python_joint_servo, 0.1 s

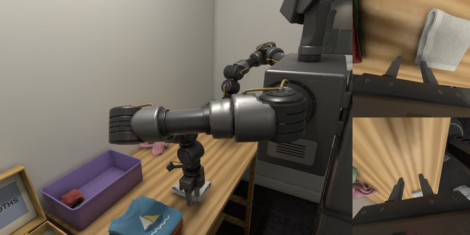R joints 103 57 -119 125 -53 4 66, 414 -276 152, 0 34 -94, -100 1 1, 39. L joints 85 25 -120 128 -63 -23 9, 351 173 38, 0 -6 -100, 1 -100 6, 51. Torso joints 756. Base. Camera -9 794 662, 52 -77 -37, -83 -55 -4
right.servo_j([1.794, 0.990, -2.072, 2.186, -0.930, 0.067, 1.159])
right.gripper.move(0.039)
left.servo_j([1.480, 0.433, -2.087, 2.227, -1.102, -0.404, 0.152])
left.gripper.move(0.051)
torso.move(0.756)
base.move(0.000, 0.000, 0.000)

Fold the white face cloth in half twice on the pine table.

left.servo_j([1.516, 0.505, -2.051, 2.273, -1.072, -0.375, 0.109])
